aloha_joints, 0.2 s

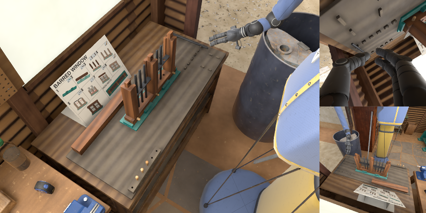R joints 72 86 -141 110 33 -19 31, 533 -621 148, 78 5 -63, 38 76 53, 14, tips 0 -19 177, 15 17 178, -15 17 178. Torso joints 936. Base. Camera 345 605 1239, 22 -51 -83, -91 -41 0
[1.253, 1.497, -2.470, 1.926, 0.570, -0.331, 0.539, 0.09, 0.000, -0.019, 0.177, 0.015, 0.017, 0.178, -0.015, 0.017, 0.178, 0.936, 0.000, 0.000, 0.000]

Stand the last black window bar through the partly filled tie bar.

[1.150, 1.381, -2.546, 1.837, 0.848, -0.444, 0.408, 0.09, 0.000, -0.019, 0.177, 0.015, 0.017, 0.178, -0.015, 0.017, 0.178, 0.935, 0.000, 0.000, 0.001]
